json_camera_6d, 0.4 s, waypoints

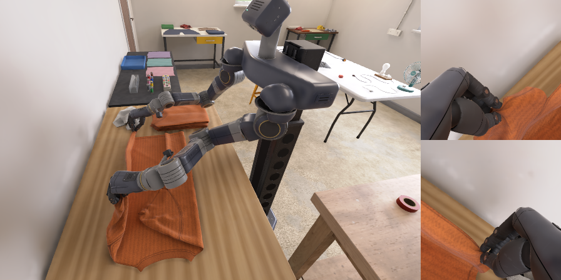R -405 -59 1051, -41 76 50, -88 -21 -42, 0, tips 15 36 125, 22 49 125, 4 48 126, -12 47 122, -28 49 109. L -296 175 660, -45 68 59, 89 40 21, 0, tips 15 -37 125, 25 -50 126, 4 -49 126, -12 -47 121, -28 -49 109. Base. Camera 1507, 4 -78 -62
{"right": {"position": [-0.405, -0.059, 1.051], "rotation": [0.217, 0.612, -0.760, -0.884, -0.206, -0.419], "gripper": 0.000, "thumb": [0.015, 0.036, 0.125], "index": [0.022, 0.049, 0.125], "middle": [0.004, 0.048, 0.126], "ring": [-0.012, 0.047, 0.122], "little": [-0.028, 0.049, 0.109]}, "left": {"position": [-0.296, 0.175, 0.660], "rotation": [0.095, -0.616, 0.782, 0.890, 0.405, 0.210], "gripper": 0.000, "thumb": [0.015, -0.037, 0.125], "index": [0.025, -0.050, 0.126], "middle": [0.004, -0.049, 0.126], "ring": [-0.012, -0.047, 0.121], "little": [-0.028, -0.049, 0.109]}, "base": [0.000, 0.000, 0.000]}

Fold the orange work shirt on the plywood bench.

{"right": {"position": [-0.377, -0.057, 1.062], "rotation": [0.217, 0.612, -0.760, -0.858, -0.252, -0.448], "gripper": 0.000, "thumb": [0.021, 0.077, 0.102], "index": [0.018, 0.025, 0.112], "middle": [0.005, 0.035, 0.118], "ring": [-0.012, 0.047, 0.122], "little": [-0.028, 0.049, 0.109]}, "left": {"position": [-0.239, 0.182, 0.681], "rotation": [0.096, -0.618, 0.780, 0.891, 0.403, 0.210], "gripper": 0.000, "thumb": [0.018, -0.061, 0.115], "index": [0.020, -0.036, 0.119], "middle": [0.004, -0.042, 0.122], "ring": [-0.012, -0.048, 0.121], "little": [-0.028, -0.049, 0.109]}, "base": [-0.001, 0.000, 0.000]}
